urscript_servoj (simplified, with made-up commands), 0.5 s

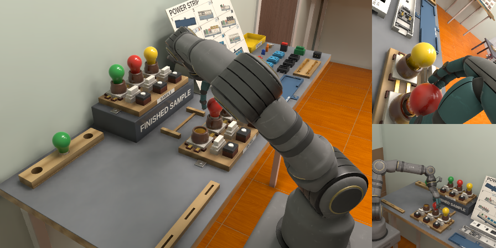R joints 134 -40 98 99 3 73 87, 400 -193 103, 1 0 -100, -52 -86 0, 53, tips 13 6 105, 20 72 106, 5 72 106. Torso joints 411. Base. Camera 26 560 578, 44 -71 -54, -85 -53 0
servoj([2.3394, -0.6983, 1.7119, 1.7219, 0.0524, 1.2754, 1.5258])
rq_move(87)
set_thumb([0.013, 0.006, 0.105])
set_index([0.020, 0.072, 0.106])
set_middle([0.005, 0.072, 0.106])
set_torso([0.411])
set_base([0.000, 0.000, 0.0000])

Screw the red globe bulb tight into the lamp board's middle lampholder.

servoj([1.4628, -0.2632, 0.9618, 2.1647, -0.1485, 0.5536, 0.6053])
rq_move(85)
set_thumb([0.013, 0.005, 0.105])
set_base([0.000, 0.000, -0.0001])
